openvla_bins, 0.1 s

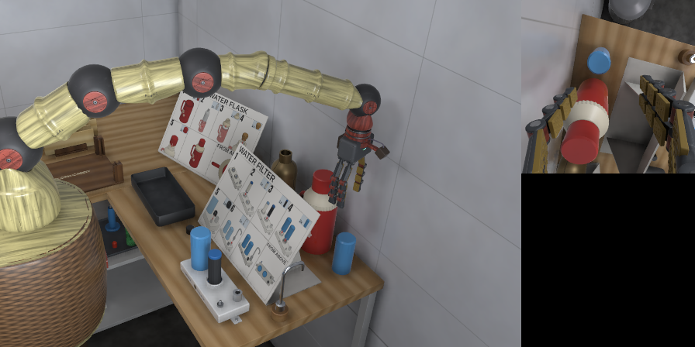R 236 52 1538, -6 84 54, -66 37 -65, 86. Camera 1156, 5 -84 -55

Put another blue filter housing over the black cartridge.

132 139 137 129 125 126 166
